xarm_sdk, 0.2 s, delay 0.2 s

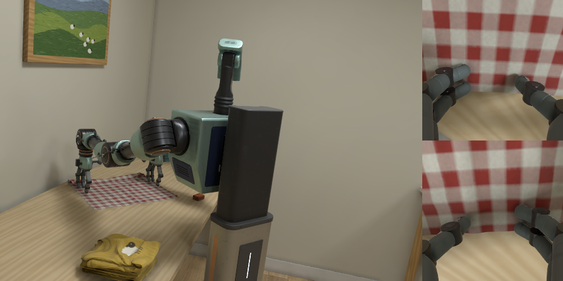R 671 -145 23, 0 0 -100, 100 -3 0, 51, tips 0 -35 146, 12 34 147, -12 34 147. L 684 215 25, 0 0 -100, -100 3 0, 51, tips 0 35 146, 12 -34 147, -12 -34 147. Base. Camera -962 892 646, 75 -63 -19, -62 -77 12
right.set_servo_cartesian([670.9, -144.6, 23.5, -179.9, 0.1, 88.1])
right.set_gripper_position(347)
right.move_thumb(0.0, -34.8, 145.8)
right.move_index(11.5, 33.7, 146.8)
right.move_middle(-11.5, 33.8, 146.8)
left.set_servo_cartesian([683.6, 215.4, 25.4, 179.9, -0.1, -91.8])
left.set_gripper_position(347)
left.move_thumb(0.0, 34.8, 145.8)
left.move_index(11.5, -33.8, 146.8)
left.move_middle(-11.5, -33.7, 146.8)
base.move(0.0, 0.0, 0.0)

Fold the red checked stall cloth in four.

right.set_servo_cartesian([671.3, -143.7, 19.3, -180.0, 0.0, 88.1])
right.set_gripper_position(348)
right.move_thumb(0.0, -34.4, 145.8)
right.move_index(11.5, 33.4, 146.8)
right.move_middle(-11.5, 34.0, 146.8)
left.set_servo_cartesian([683.6, 215.2, 21.0, 180.3, 0.0, -91.8])
left.set_gripper_position(348)
left.move_thumb(0.0, 34.4, 145.9)
left.move_index(11.5, -33.3, 146.8)
left.move_middle(-11.5, -33.3, 146.9)
base.move(0.0, 0.1, 0.0)
